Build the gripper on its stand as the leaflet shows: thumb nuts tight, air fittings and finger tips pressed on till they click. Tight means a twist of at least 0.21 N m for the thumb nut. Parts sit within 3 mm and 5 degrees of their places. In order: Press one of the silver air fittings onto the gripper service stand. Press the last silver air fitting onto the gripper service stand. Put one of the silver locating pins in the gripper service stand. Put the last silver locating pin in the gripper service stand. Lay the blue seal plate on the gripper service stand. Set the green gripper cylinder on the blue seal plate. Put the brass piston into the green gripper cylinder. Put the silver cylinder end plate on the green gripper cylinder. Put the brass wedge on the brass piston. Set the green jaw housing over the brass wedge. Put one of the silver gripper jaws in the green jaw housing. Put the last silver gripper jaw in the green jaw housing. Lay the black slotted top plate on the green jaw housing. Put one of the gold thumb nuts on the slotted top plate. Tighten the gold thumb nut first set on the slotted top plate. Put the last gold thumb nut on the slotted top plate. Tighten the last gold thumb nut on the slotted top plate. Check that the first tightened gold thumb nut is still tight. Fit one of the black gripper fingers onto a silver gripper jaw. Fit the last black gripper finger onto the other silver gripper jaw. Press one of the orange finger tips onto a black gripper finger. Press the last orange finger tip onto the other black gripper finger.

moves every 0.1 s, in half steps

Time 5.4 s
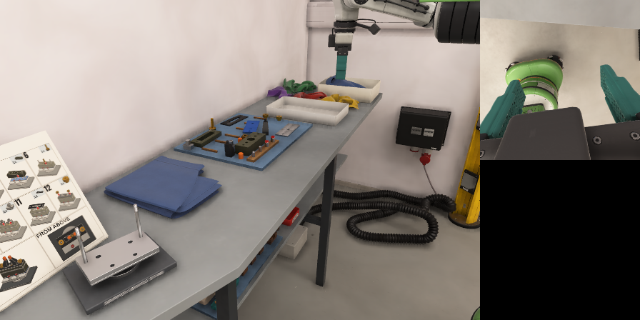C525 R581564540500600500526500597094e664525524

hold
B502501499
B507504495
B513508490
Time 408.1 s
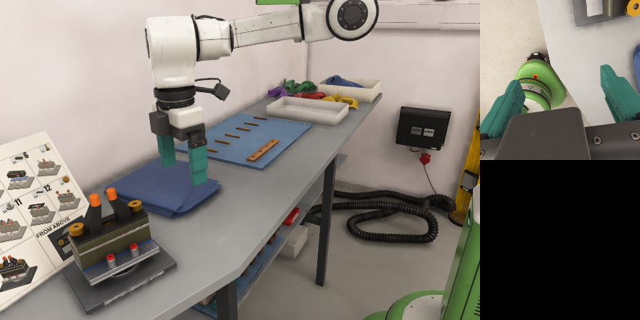C525 R475577399500600500434500575094e475527485

done
